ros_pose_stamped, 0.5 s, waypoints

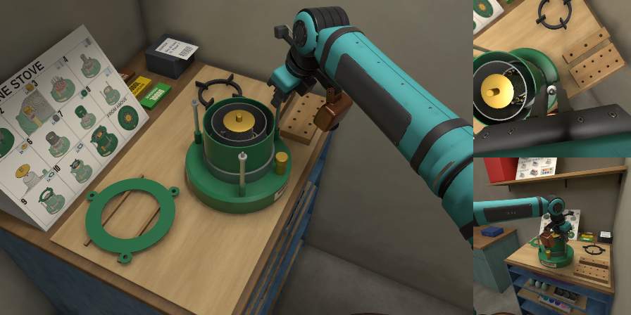R 412 -477 203, 28 -20 -94, -57 -82 0, 17. Camera 366 248 827, 13 -64 -75, -98 -20 0
pose: {position: {x: 0.4119, y: -0.4771, z: 0.2031}, orientation: {x: 0.939, y: -0.296, z: 0.167, w: 0.052}}
gripper: {position: 0.0167}

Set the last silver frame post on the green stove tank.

pose: {position: {x: 0.4117, y: -0.4771, z: 0.2025}, orientation: {x: 0.939, y: -0.295, z: 0.169, w: 0.055}}
gripper: {position: 0.0317}
